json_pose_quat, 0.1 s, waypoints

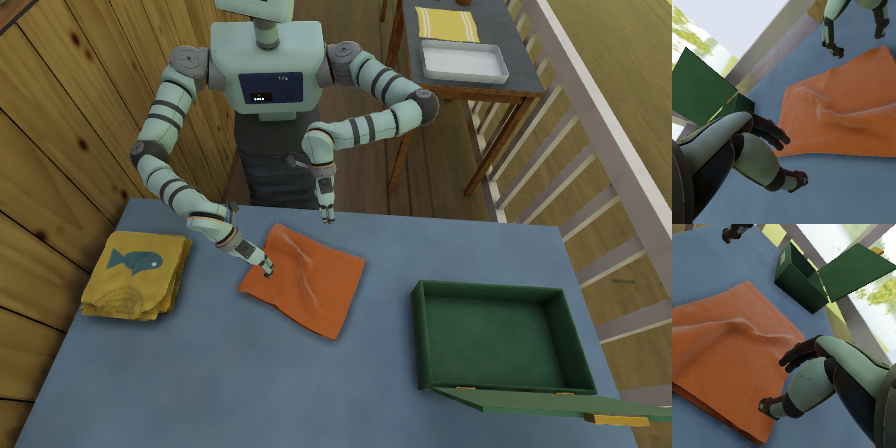R 659 -68 887, -1 0 -100, 58 81 0, 48, tips 13 9 104, 18 70 105, 4 70 105. L 529 118 922, 0 0 -100, -99 -17 0, 42, tips 13 -12 105, 18 -66 106, 3 -67 105. Base. Camera 1048 45 1697, -52 11 -85, 13 99 5
{"right": {"position": [0.659, -0.068, 0.887], "rotation": [0.003, -0.306, -0.952, -0.001], "gripper": 0.048, "thumb": [0.013, 0.009, 0.104], "index": [0.018, 0.070, 0.105], "middle": [0.004, 0.070, 0.105]}, "left": {"position": [0.529, 0.118, 0.922], "rotation": [0.000, -0.763, 0.646, 0.001], "gripper": 0.042, "thumb": [0.013, -0.012, 0.105], "index": [0.018, -0.066, 0.106], "middle": [0.003, -0.067, 0.105]}, "base": [0.000, 0.000, 0.000]}

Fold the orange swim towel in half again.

{"right": {"position": [0.666, -0.073, 0.879], "rotation": [0.002, -0.306, -0.952, -0.001]}, "left": {"position": [0.524, 0.079, 0.906], "rotation": [0.000, -0.773, 0.635, 0.001], "thumb": [0.013, -0.011, 0.105]}, "base": [0.000, -0.001, 0.000]}
